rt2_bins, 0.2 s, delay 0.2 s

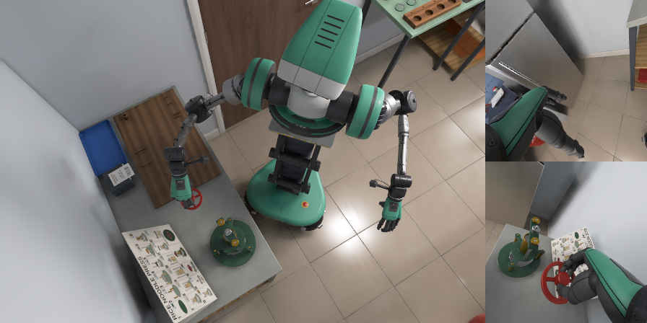R 474 -331 350, 0 0 -100, 92 40 0, 22, tips 17 29 124, 24 66 126, 6 66 125, -10 43 56, -22 42 51. L 227 442 120, -2 -1 -100, -98 -18 2, 96, tips 15 12 123, 21 -101 126, 4 -106 126, -13 -107 122, -28 -104 102. Base. Camera 737 56 1609, -35 -18 -92, -34 94 -5

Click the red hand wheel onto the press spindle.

0 128 128 128 128 128 128 236 128 128 128 128 128 128 128 128 128 128 128 128 128 128 128 128 128 128 128 128 128 0 128 128 128 128 128 128 128 128 128 128 128 128 128 128 128 139 157 139
